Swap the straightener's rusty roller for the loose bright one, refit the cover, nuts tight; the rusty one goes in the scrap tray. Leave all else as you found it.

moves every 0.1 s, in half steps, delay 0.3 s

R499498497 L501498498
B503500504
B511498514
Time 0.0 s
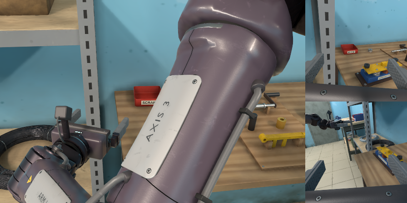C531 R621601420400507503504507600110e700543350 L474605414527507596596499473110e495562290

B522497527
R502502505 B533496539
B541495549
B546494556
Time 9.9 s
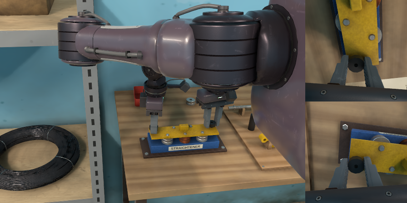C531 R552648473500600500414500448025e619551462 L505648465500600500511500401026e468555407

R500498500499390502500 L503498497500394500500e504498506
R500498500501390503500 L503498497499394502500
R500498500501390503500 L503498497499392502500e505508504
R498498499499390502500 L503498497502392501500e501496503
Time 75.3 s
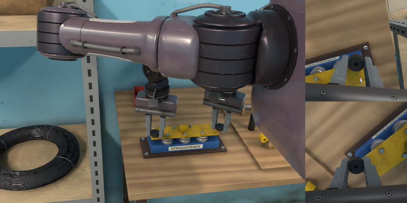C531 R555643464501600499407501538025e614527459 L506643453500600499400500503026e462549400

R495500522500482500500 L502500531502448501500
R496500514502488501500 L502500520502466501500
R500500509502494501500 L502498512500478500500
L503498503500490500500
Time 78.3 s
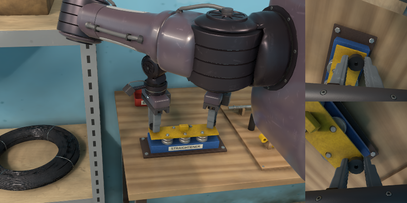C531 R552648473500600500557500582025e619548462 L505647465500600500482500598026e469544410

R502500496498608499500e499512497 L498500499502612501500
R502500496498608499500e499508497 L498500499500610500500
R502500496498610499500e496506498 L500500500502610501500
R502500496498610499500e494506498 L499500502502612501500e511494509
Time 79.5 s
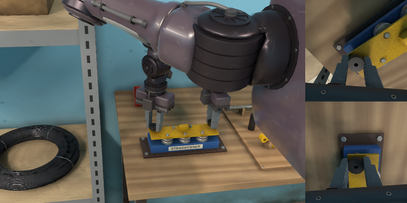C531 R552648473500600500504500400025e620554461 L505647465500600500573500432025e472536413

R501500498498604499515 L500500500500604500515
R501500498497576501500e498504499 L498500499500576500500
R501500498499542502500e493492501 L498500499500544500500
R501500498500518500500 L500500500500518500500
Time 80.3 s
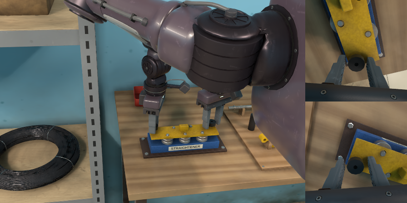C531 R552648473500600500417500444040e620553461 L505648466500600500480500402040e472535414

hold
hold
R503498499500454500500 L501500498500454500500
R503498499499408502500e488476502 L501498498500408500500
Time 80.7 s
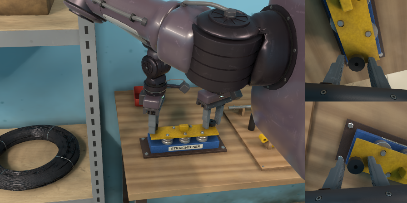C531 R552648473500600500417500444040e620553461 L505647465500600500480500402040e472534414

R502498496499394502500 L501498498500394500500
R502498496500392500500 L503498497502392501500
R503498499502390501500e484468497 L503500497499390502500
R503498499501390503500 L503498497500390500500
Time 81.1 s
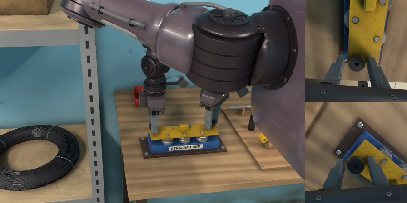C531 R552648473500600499458499409040e619549462 L505647466500600500534500406040e471538412

R503498499499392502500 L503498499502390501500
R503500497500392500500e477468492 L501498498500392500500
R503498499500390500500 L503498499500392500500e503516503
R503498499500390500500 L503498499499390502500
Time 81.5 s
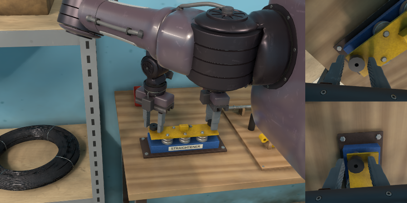C531 R552648473500600499539499408040e616542461 L505647465500600500593500462040e469544410

R503498499501392503500 L503498497499390502500
R503500497499392502500e493488495 L503500497502392501500
R503498497500390500500e496502498 L501498498502390501500e499518497
R502498496500390500500e497510501 L501498498500390500500
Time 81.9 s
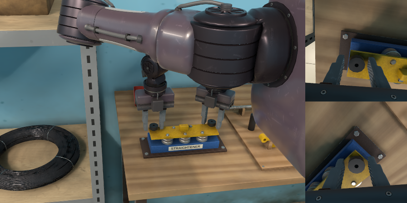C531 R552648473500600499595500467040e612534459 L505647465500600499590500543040e468547409

R501498498499392502500e497506501 L502496501500390500500
R503500499499392502500e496502498 L503500497500392500500
R503498499501390503500e493500497 L503498499500392500500
R503498499502390501500e496502498 L502498496500390500500
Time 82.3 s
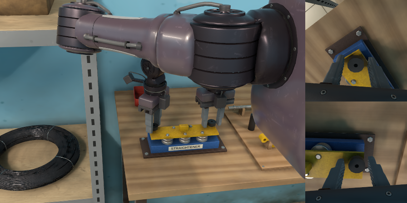C531 R552648473500600499588500548040e612534459 L505647465500600500529500596040e468551408

R503498499500390500500e498506499 L503498499500390500500e505508504
R502500496499390502500e498508499 L503500497499390502500e506500507
R503498499499390502500e498498499 L502496501499390502500
R505498498500390500500e496504498 L501498498500390500500e503500503
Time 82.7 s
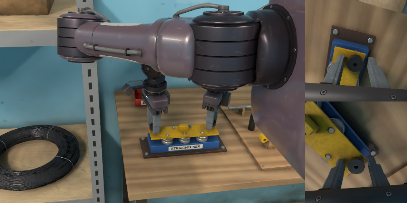C531 R552648473501600500523500597040e611534459 L505648465500600500449500586040e467554407

R502498496500390500500e498504499 L502498496500390500500
R501500498499392502460e498506499 L503498499500392500460e505504504
R503498499499392502500 L503500497500392500500e504494506
R503498499500400500500 L503498499502398501500
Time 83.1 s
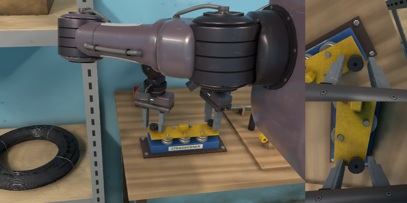C531 R552648473500600499443501582040e611534459 L505647465500600500402500519040e467554407

R503498497502438501500 L503498497500438500500
R502498496500478500500 L502498496500478500500
L501498498
hold
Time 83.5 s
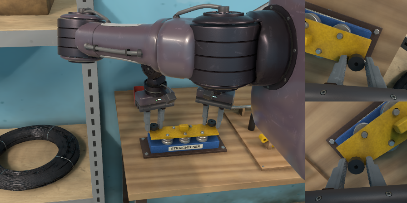C531 R552648473500600500404500529026e609530458 L505647465500600500412500453026e467555407

hold
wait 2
R503498499500538500500 L501498498500538500500
R503498499500576500500 L501498498500576500500e506486511
R503498499500596500500 L501498498500596500500
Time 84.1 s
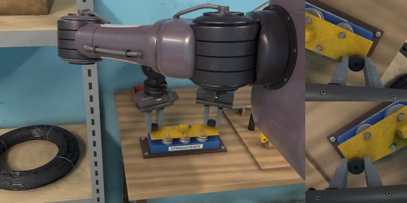C531 R552648473500600499404501527026e609530458 L505647465500600500412500452025e467555407

R503498499500604500500 L501498498500606500500
R503498499500608500500 L501498498500610500500
R503498497500610500500 L501498498500610500500e506480511
R503498497501610498500 L499498497500610500500
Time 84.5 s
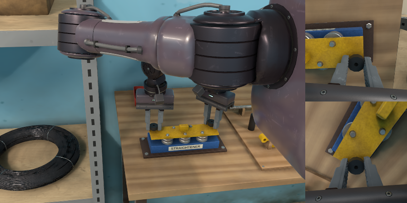C531 R552648473500600499442501582026e613536460 L505647465500600500401500517025e468552408

R503498497498610499500 L499498497500612500500
R503498497498610499500 L499498497500612500500e509480515
R503498497501608498500 L498498499500612500500
R503498497500608500500 L498498499500610500500
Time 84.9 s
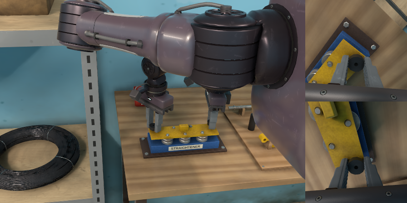C531 R552648473500600499522501598026e617544461 L505647465500600500446500584025e468548409

R502498494498610499500 L498498499500610500500
R502498494498610499500 L498498499500610500500e510476513
R502498494498608499500e501518498 L498498499500610500500
R502498494498608499500e496508498 L500498500500610500500
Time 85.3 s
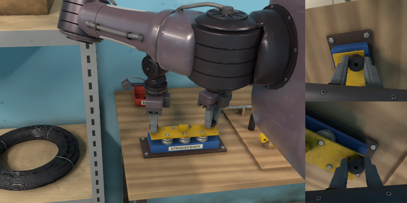C531 R552648474500600500587500549026e619551462 L505648465500600500527500596025e469544410

R502498494498610499500e496502498 L500498500500612500500
R502498494498610499500e492502499 L500498500500612500500
R500498496498608499500e492498499 L500498500500610500500e508490508
R500498496498608499500e492496499 L500498500500610500500
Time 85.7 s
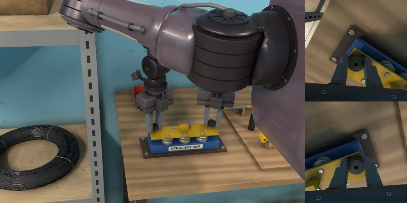C531 R552648474500600500595500468026e621554462 L505648465500600500589500545025e471538413

R500498496498608499500e492502499 L500498500500612500500e506502507
R500498496498610499500e492498499 L500498500500612500500
R500498496498610499500 L502498501500610500500e501510503
R500498496498608499500e494504498 L502498501500610500500
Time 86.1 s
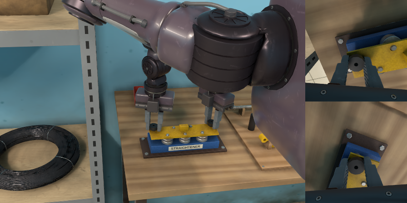C531 R552648473500600500541500409026e620554462 L505648465499600500593500464025e472536413

R500498496498610499500e494502498 L502498501498610499500e505504504
R499498497500610500500e494504498 L502498501498610499500
R499498497500604500514e494508498 L502498501498604499515
R501498498500574500500e496502498 L502498501500576500500
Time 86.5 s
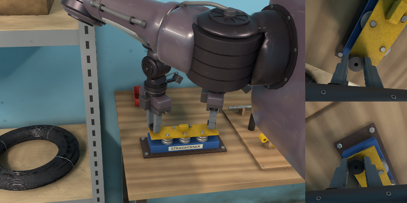C531 R552648473500600500459500409026e620554461 L505648465500600500536500407025e472536413

R501498498500542500500e494492499 L503498499500544500500
R501498498500518500500 L503498499498520499500
hold
L502498496
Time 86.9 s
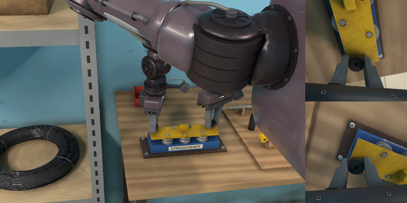C531 R552648473500600500416500445038e620554461 L505648466500600501479501402035e473533414

hold
hold
hold
R503498499499454502500 L503498499502454501500
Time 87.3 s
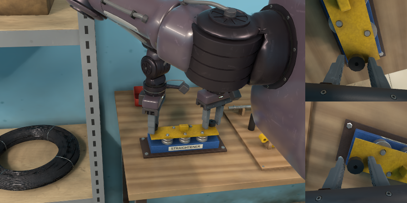C531 R552648473500600500415500447040e620554461 L505648465500600500477500403040e473533415

R501498498499408502500 L503498499502408501500
R503498497500394500500e485468500 L501498498500392500500
R502498496500392500500 L501498498500392500500
R503498499500390500500 L503498497500392500500
R503498499501390503500 L503498497499390502500
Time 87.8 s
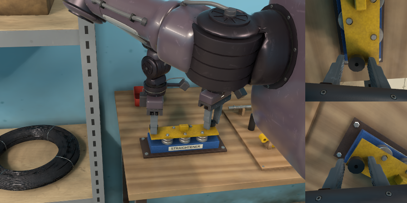C531 R552648473500600499446499416040e619549462 L505648465500600500521500402040e471537413

R503498499501390503500e486466498 L503498499499390502500
R504498500500392500500 L503498499500390500500
R503498499500392500500 L501498498502390501500
R502498496499390502500e478468490 L501500498502392501500e502514501
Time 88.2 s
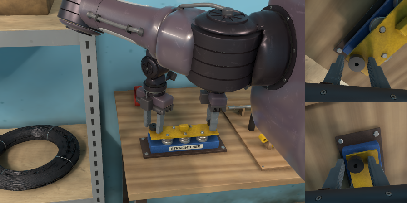C531 R552648473500600500526500404040e616542461 L505648465500600500586500450040e469543411

R502498496499390502500 L503500497500392500500
R503498499502392501500e485486494 L503498499500390500500
R503500499502392501500e496500498 L503498499500390500500
R503498499499392502500e500502500 L503498499500392500500
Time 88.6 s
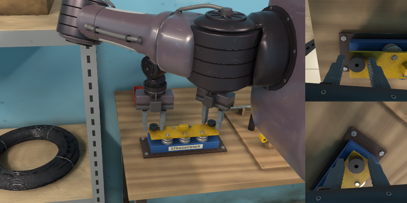C531 R552648473500600499589499455040e612535459 L505648466500600500595500530040e468546410

R503498499499390502500e498498499 L503498499499392502500
R503498497500390500500e498502499 L503498497499390502500
R502498496500390500500e494506499 L503498497500390500500
R502498496499390502500e497508501 L502498496500390500500
